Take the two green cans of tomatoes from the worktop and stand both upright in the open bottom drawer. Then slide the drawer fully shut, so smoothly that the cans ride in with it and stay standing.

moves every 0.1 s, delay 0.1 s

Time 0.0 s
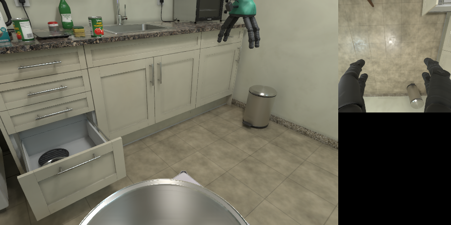C528 R568535464500600500439500579126t518426647i518574647m482574647r482426647e548474448

hold
R500497500
R500491500e500491500
R500483500e500484500
R500476500e500479500
R500472500e500478500
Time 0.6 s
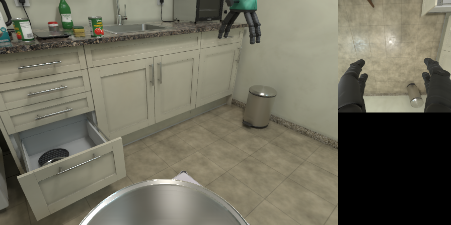C528 R568530464500600500439500579126t518426647i518574647m482574647r482426647e548470448

R500472500e500478500
R500472500e500479500
R500473500e500479500
R500477500e500479500
R500485500e500485500
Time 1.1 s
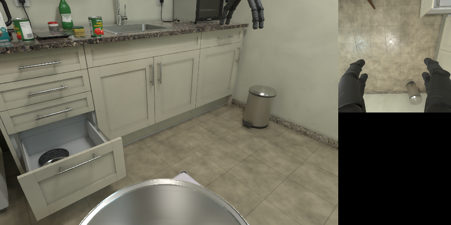C528 R568517464500600500439500579126t518426647i518574647m482574647r482426647e549457448

hold
hold
hold
hold
R499500500
R494500500500499500500
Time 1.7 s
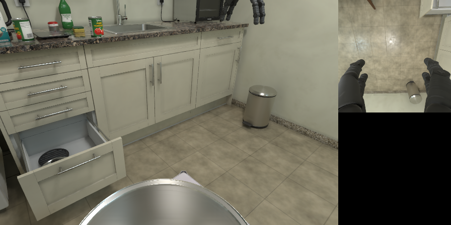C528 R568515464500600500439500579126t518426647i518574647m482574647r482426647e548453448

R487500500500497500500
R476500499500494501500
R466500498499492501500
R456500498499490501500
R450500498499488501500
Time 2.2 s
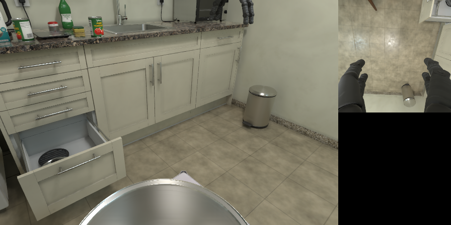C528 R555515464499600499431500573126t518426647i518574647m482574647r482426647e539453448

R448500498499487501500
R448500498499487501500
R448500498499487501500
R448500498499487501500
R448500498498488501500
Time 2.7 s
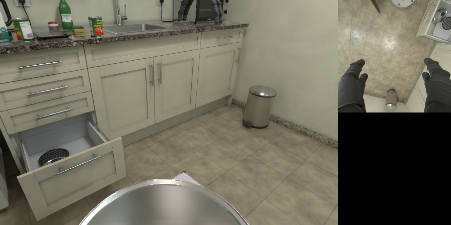C528 R526515463498600497415500553126t518426647i518574647m482574647r482426647e513453446

R448500498498488501500
R448500498499488501500
R448500498499487501500
R448500498498487501500
R449500498498488501500
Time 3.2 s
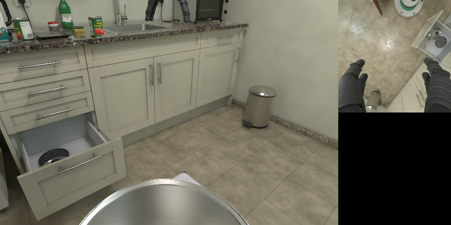C528 R497515462498600493405501531126t518426647i518574647m482574647r482426647e485453445

R448500498499488501500
R448500498499487501500
R448500498499487501500
R448500498499488501500
R448500498498488501500
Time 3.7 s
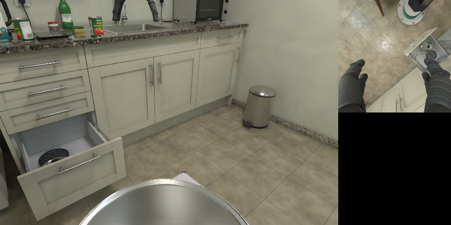C528 R467514461500600491400500507126t518426647i518574647m482574647r482426647e459453444

R448500498498488500500
R448500498499488500500
R448500498499487501500
R448500498498487501500
R448500498498488500500
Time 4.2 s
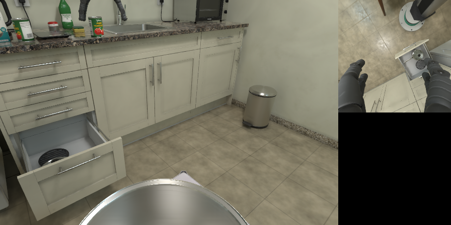C528 R438514460502599488402500482126t518426647i518574647m482574647r482426647e432453443

R448500498499488500500
R448500498499487500500
R448500498499487500500
R448500498499488500500
R450500498498488500500
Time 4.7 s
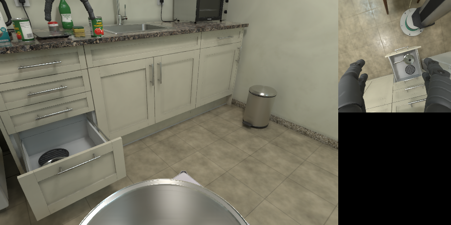C528 R409514459507599486409501459126t518426647i518574647m482574647r482426647e405453442

R452500498498489500500
R459500498499490501500
R467500498499492501500
R475500499500494500500
R482500500500496500500
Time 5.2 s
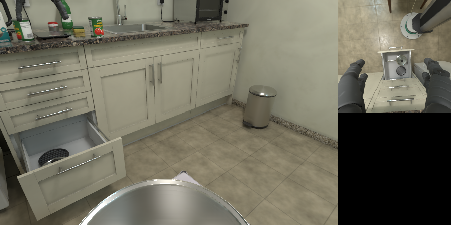C528 R386514458510598485418500443126t518426647i518574647m482574647r482426647e383453442

R488500499
R493500500500498501500
R496500500
hold
hold
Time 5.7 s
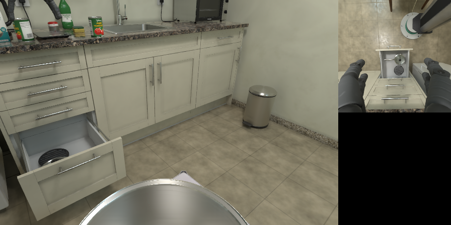C528 R381514458511598486421500439126t518426647i518574647m482574647r482426647e377453441

hold
R497500504t500508500i500492500m500492500r500508500
R493500508501500501500t500512500i500488500m500488500r500512500
R486501516504500503500t500511500i500489500m500489500r500511500
R480502523505500504500t500504501i500497501m500497501r500503501
R474502530506500505500t500512502i500479502m500479502r500521502
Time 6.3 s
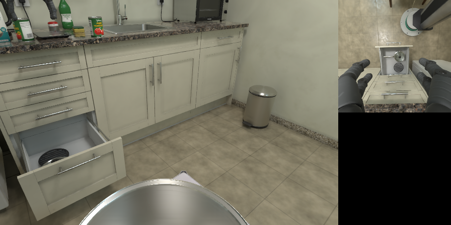C528 R376514463508599490421500439107t518438647i518562647m482562647r482438647e376453444

R470502535507500506500t500499499i500498499m500498499r500502499
R469500537508500506500t500498498
R468500537508500506500t500501499i500498499m500498499r500502499
R468499536508500506500t500500499i500504499m500504499r500496499
R469499536508500506500
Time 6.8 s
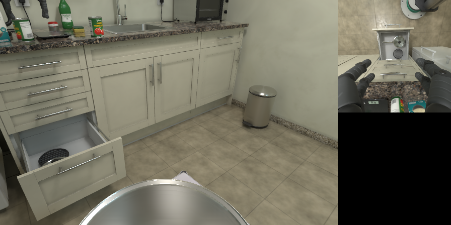C528 R359515483497600503421500439097t518442647i518554647m482554647r482446647e367453455

R470498534508499506500t500498500
R472497532507499506500
R477497526506500505500
R482498521505500504500
R487498515503500503500
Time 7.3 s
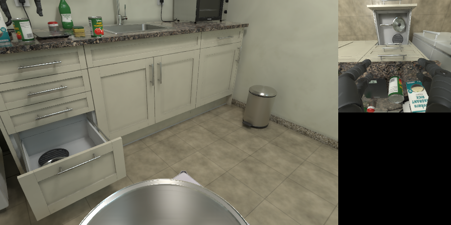C528 R344514501488598516421500439103t518440647i518559646m482559646r482441646e358453466

R490498511502500502500
R494499507502500501500
R497499505
R498500503
R499500501
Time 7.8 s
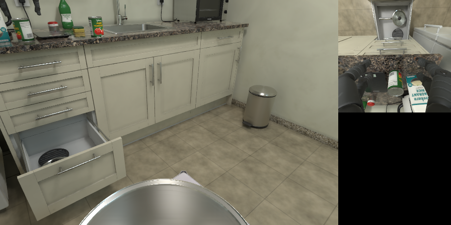C528 R340513506485597519421500439103t518440647i518559646m482559646r482441646e355453470

hold
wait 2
R500500501500502500500
R499500503499504499500
R498501506497508498500
R497503508496511498500
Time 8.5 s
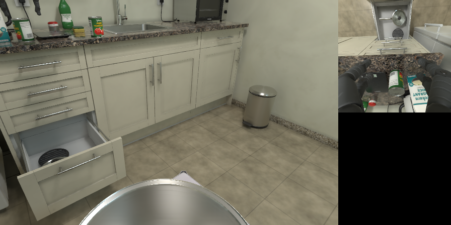C528 R340513507486597519419500441103t518440647i518559646m482559646r482441646e354453470

R497503510495514497500
R496502511494516497500
R495502512493516497500
R495502512493516497500
R495501513493516498500
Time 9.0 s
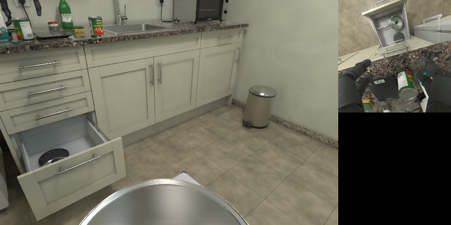C528 R338514512495599511406500465103t518440647i518559646m482559646r482441646e347453481

R495501512493516498500
R494501513493516499500
R493500513493516499500
R493500514493516500500
R492499514493516500500
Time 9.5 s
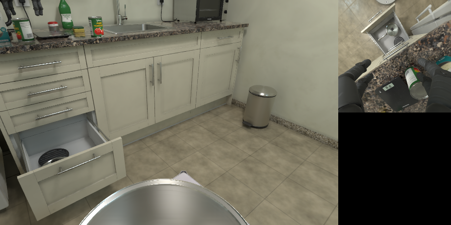C528 R335515519500600498400500496103t518440647i518559646m482559646r482441646e342453496

R491499515493516501500
R489499516493516501500
R488498517493517501500
R487498517493517502500
R484497519493516503500
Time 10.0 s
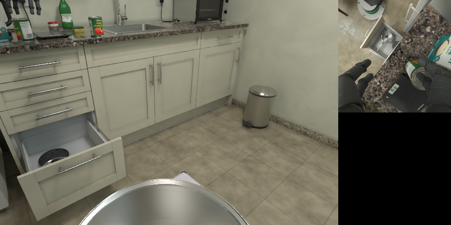C528 R329514527496599485404500527103t518440647i518559646m482559646r482441646e338453512

R480497520494515503500
R477498520495512503500
R476498518496509502500
R480498515498506501500
R484499511
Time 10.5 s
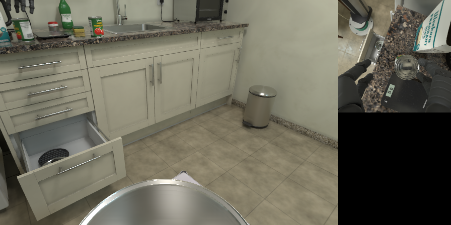C528 R318513538487596477414500551103t518440647i518559646m482559646r482441646e333453528

R489499506500501501500
R493500504
hold
hold
R499500500
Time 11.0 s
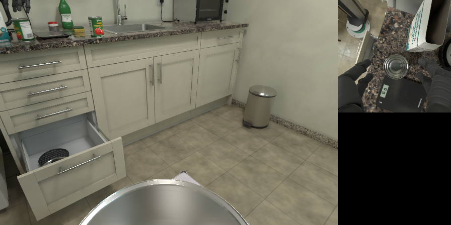C528 R313512541485596476415500553103t518440647i518560646m482560646r482441646e329453532

hold
hold
hold
R501503500
R500509500e500509500
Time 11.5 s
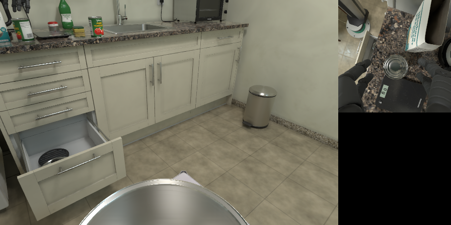C528 R312512541485596477415500553103t518440647i518560646m482559646r482441646e329453532

R500517500e499516500
R500523500e499521499
R500527500e499522498
R500528500e498522498
R500526500e499521499
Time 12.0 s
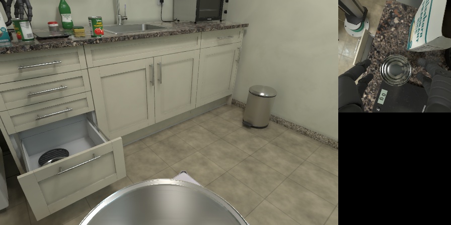C528 R312523541485596477415500553103t518440647i518560646m482559646r482441646e329462531

R500521500e501521502
R500513500e501513502
hold
hold
hold
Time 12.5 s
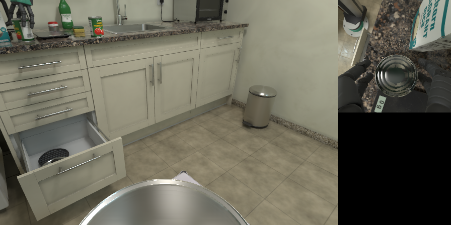C528 R312530541485596477415500553103t518440647i518560646m482559646r482441646e329471531

hold
R500500501t500502500i500498500m500498500r500502500
R499500501t500509500i500489501m500489501r500511501
R499500502t500504500i500496500m500496500r500504500
R498500502t500507500i500492500m500492500r500508500
Rt500507500i500489500m500489500r500511500
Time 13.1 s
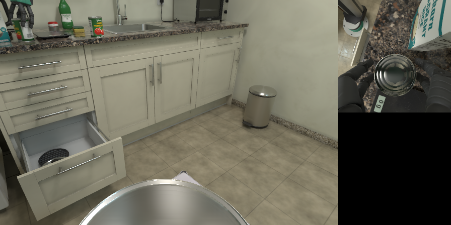C528 R312530542485596477415500553091t518446647i518553647m482553647r482447647e328471532

Rt500508500i500488500m500488500r500511500
Rt500507500i500488500m500488500r500512500
Rt500506500i500488500m500488500r500512500
Rt500506500i500489500m500493500r500500499
Rt500507500i500501500m500501500r500499500
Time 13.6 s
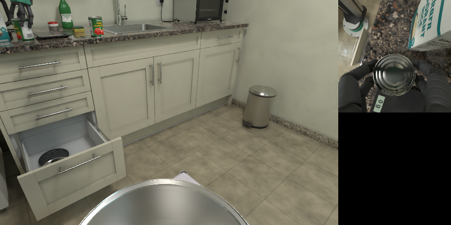C528 R312530542485596477415500553064t518457647i518538647m482540647r482459647e328471532

Rt500511500
Rt500510498i500483496m500484497r500518498
Rt500522495i500461488m500461489r500537491
Rt500534488i500446475m500445476r500550480
Ri500448476r500551480
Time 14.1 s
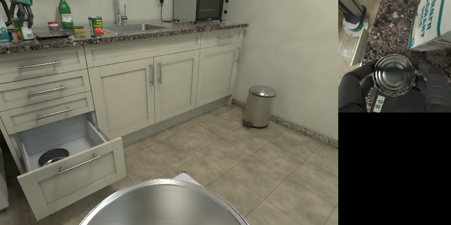C528 R312530542485596477415500553057t519462647i518535646m482538647r482459646e328471532

Ri500450477m500449478
hold
hold
R501497501
R500491501e500491501
R500483500e500484501
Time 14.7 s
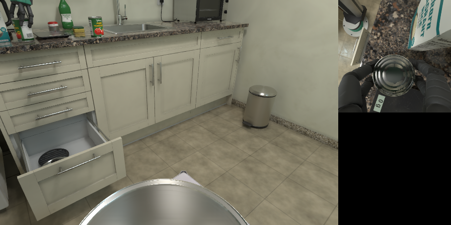C528 R312529542485596477415500553056t519463646i518535646m482537646r482460646e328470532

R500477499e500480500
R500477499e500479500
R500484500e499485500
Re499495500
hold
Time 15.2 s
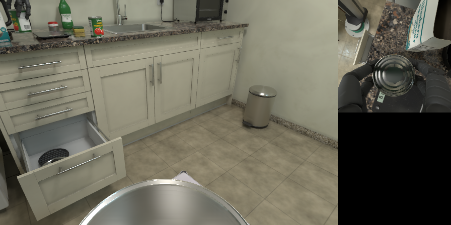C528 R312519542485596477415500553056t519463646i518535646m482537646r482460646e328460532

hold
hold
R505499497
R511500493500499500500
R520500487501497499500
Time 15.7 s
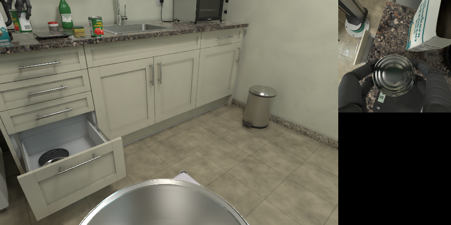C528 R313520541485596476415500553056t519463646i518535646m482537646r482460646e329460532

R528500482501495499500
R536500477501492500500
R541500474501489500500
R542500472501487499500
R541500471500485499500
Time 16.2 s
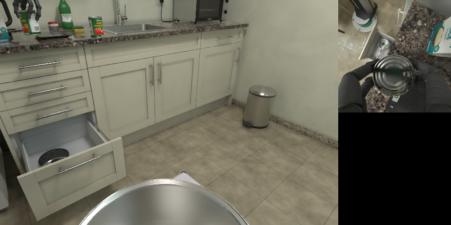C528 R331520529489597476408500540056t519463646i518535646m482537646r482460646e342460521

R540499471500483500500
R539500472500483500500
R537500473500483499500
R535500474500483499500
R534499474500483500500
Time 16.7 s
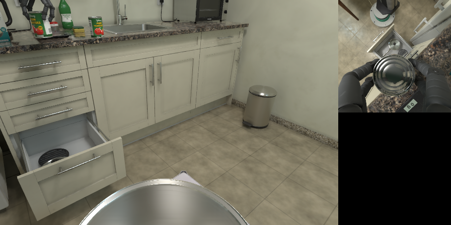C528 R353520514498597475400500509056t519463646i518535646m482537646r482460646e358461506

R533499475501483500500
R532500476501483499500
R531500476500483499500
R531500476500483500500
R530500476500483500500i501450477m501449478r501551480
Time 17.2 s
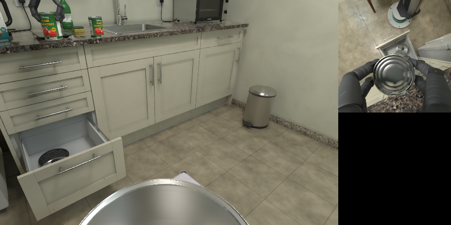C528 R372520500506597476403500476056t519463646i518535646m482537646r482460646e370460491

R529499477500483500500i501450477m501449478r501551480
R528499478500484500500i501450477m501449478r501551480
R524500481500486499500i501450477m501449478r501551480
R520500484500488499500i501450477m501449478r501551480
R516500487500490500500i501450477m501449478r501551480
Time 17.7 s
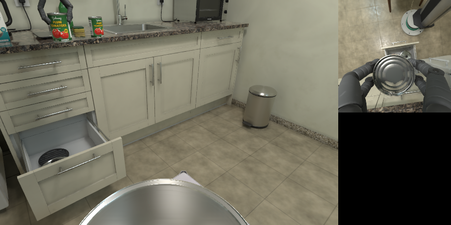C528 R387520488513597479415500448056t519463646i518535646m482537646r482460646e380460476

R513500490500492500500i501450477m501449478r501551480
R508499493500495500500i501450477m501449478r502551480
R505500496500497500500i501450477m502449478r502551480
Ri502450477m502449478r502551480
Ri502450477m502449478r502551480
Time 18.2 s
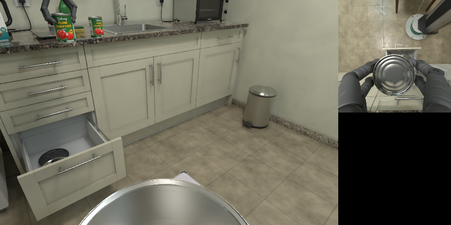C528 R392520483515597481421500439056t519463646i518535646m482537646r482460646e384460470

Ri502450477m502449478r502551480
Ri502450477m502449478r502551480
Ri502450477m502449478r502551480
Ri502450477m502449478r502551480
Ri502450477m502449478r502551480
Ri502450477m502449478r502551480
Rt499534488i502450477m502449478r502551479
Ri502450477m502449478r502551479
Ri502450477m502449478r502551480
Ri502450477m502449478r502551480
R500500499i502450477m502449478r502551480
R500502499i502450477m502449478r502551480e499504500
R500506500i502450477m502449478r502551480e499508501
R500510500i502450477m502449478r502551480e499511501
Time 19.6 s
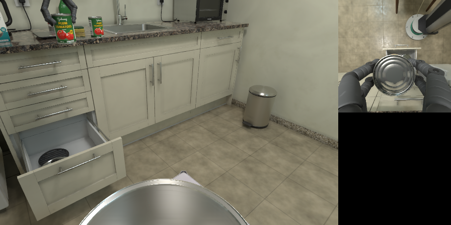C528 R392521483515597481421500439056t519463646i518535646m482537646r482460646e384461470

R500513500i502450477m502449478r502551480e499514501
R500516500i502450477m502449478r502551480e499517501
R500519500i502450477m502449478r502551480e500519501
R500521500i502450477m502449478r502551480e500520500
R500524500i502450477m502449478r502551480e500521499
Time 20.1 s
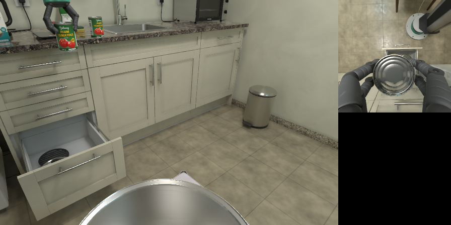C528 R392530483515597481421500439056t519463646i518535646m482537646r482460646e384469470

R500527500i502450477m502449478r502551480e501521498
R500526500i502450477m502449478r502551480e500521499
R500526500i502450477m502449478r502551480e500521500
R500526500i502450477m502449478r502551480e500521500
R500526500i502450477m502449478r503551480e500521500
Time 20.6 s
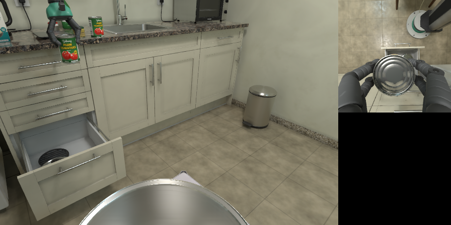C528 R392542483514597481421500439056t519463646i518535646m482537646r482460646e385481470

R500526500i502450477m502449478r503551480e500521500
R500526500i503450477m503449478r503551480e499521500
R500525500i503450477m503449478r503551480e499521500
R499525500i503450477m503449478r503551480e499521500
R499526500i503450477m503449478r503551480e500521500
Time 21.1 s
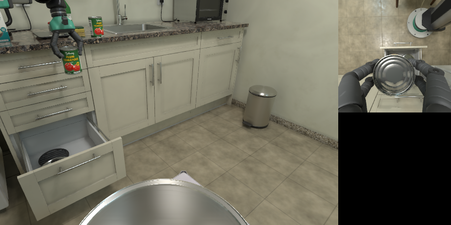C528 R392555484515597481421500439056t519463646i518535646m482537646r482460646e385494470

R500526500i503450477m503449478r503551480e500521499
R500526500i503450477m503449478r503551480e500521500
R500526500i503450477m503449478r503551480e500521499
R500527500i503450477m503449478r503551480e500521499
R500525500i503450477m503449478r503551480e500521500
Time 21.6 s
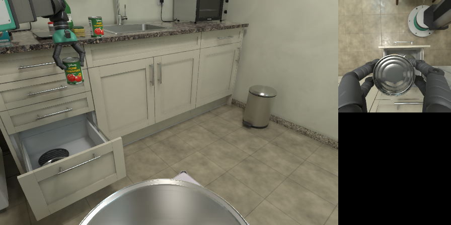C528 R392567484514597481421500439056t519463646i518535646m482537646r482460646e384506470

R500526499i503450477m503449478r503551480e500521500
R500526500i503450477m503449478r503551480e500521499
R500526500i503450477m503449478r503551480e500521500
R500527500i503450477m503449478r503551480e500521500
R500526500i503450477m503449478r503551480e500521500
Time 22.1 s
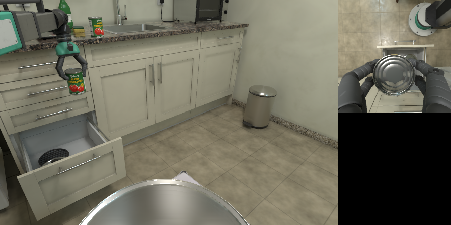C528 R392580483514597481421500439056t519463646i518535646m482537646r482460646e384519470

R500526500i503450477m503449478r503551480e500521500
R500526500i503450477m503449478r503551480e500521500
R500525500i503450477m503449478r503551480e500521500
R500526500i503450477m503449478r503551480e500521500
R500526500i503450477m503449478r503551480e500521499
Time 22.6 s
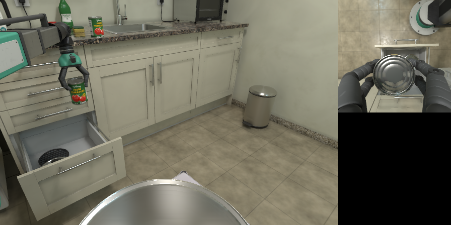C528 R392592484514597481421500439056t519463646i518535646m482537646r482460646e385531470

R500526500i503450477m503449478r503551480e500521500
R500526500i503450477m503449478r503551480e500521500
R500526500i503450477m503449478r503551480e500521500
R500525500i503450477m503449478r503551480e499521500
R500525500i503450477m503449478r503551480e499521500
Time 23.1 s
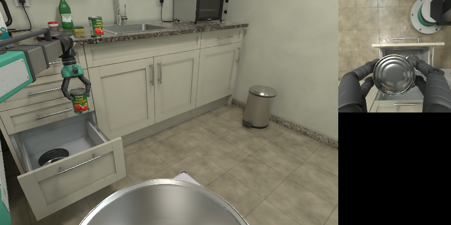C528 R392605484514597481421500439056t519463646i518535646m482537646r482460646e385544470

R499525500i503450477m503449478r503551480e499521500
R500524500i503450477m503449478r503551480e499521500
R500521500i503450477m503449478r504551480e499521501
R500517500i503450477m503449478r504551480e499519502
R500512500i503450477m503449478r504551480e499514501
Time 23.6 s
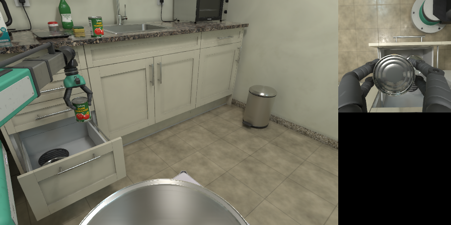C528 R392617484515597481421500439056t519463646i518535646m482537646r482460646e384556470

R500508499i503450477m504449478r504551480e499509501
R500505500i504450477m504449478r504551480e500506500
Ri504450477m504449478r504551479e500503500
Ri504450477m504449478r504551479
Ri504450477m504449478r504551480
Ri504450477m504449478r504551480
